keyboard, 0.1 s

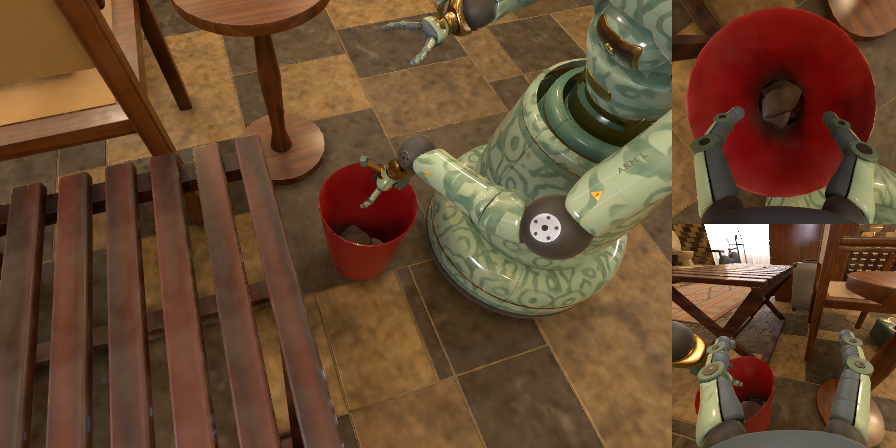R 121 463 634, -88 7 -48, -48 -9 87, 83, tips 0 -50 96, 0 49 97. L 76 683 457, -39 91 16, 36 0 93, 63, tips 0 37 96, 0 -37 97. Camera 996, 1 88 48, 100 -1 0

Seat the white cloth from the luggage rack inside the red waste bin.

L> r19
